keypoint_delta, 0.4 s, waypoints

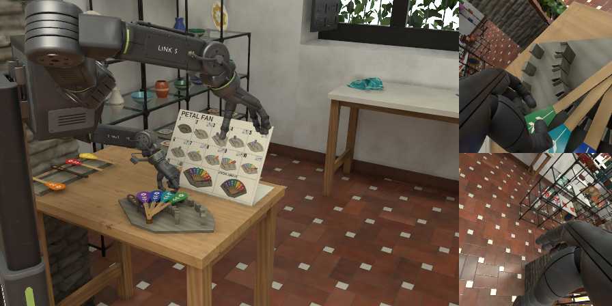R 34 340 1022, 0 100 0, 85 0 53, 81, tips 13 -10 103, 18 89 104, 3 90 105, -11 90 102, -24 88 86. L -199 731 1508, 0 100 2, -88 -1 47, 10, tips 15 -24 90, 15 -55 92, 5 -37 62, -9 -34 55, -18 -33 50. Base. Camera 1639, 1 36 93, 100 -2 0

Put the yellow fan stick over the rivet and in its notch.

R499500501 L436491642492499488508499511t500501500i500500500m500500500r500500500l501500499
